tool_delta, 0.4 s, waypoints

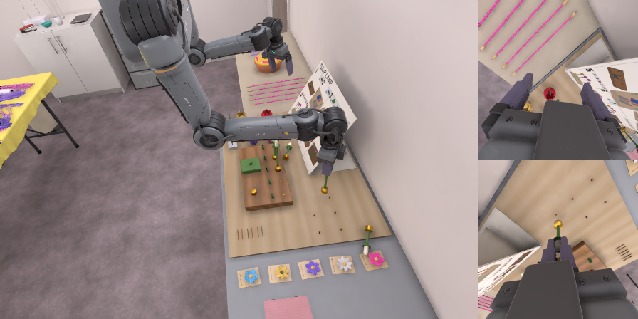R 200 762 640, 0 100 -1, -47 -1 -88, 13. L 106 701 1219, 17 99 3, 68 -10 -73, 94. Base. Camera 928, -10 72 69, 99 13 0

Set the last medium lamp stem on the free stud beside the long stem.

R432506488501499404487 L500500500500500501500 B500500500
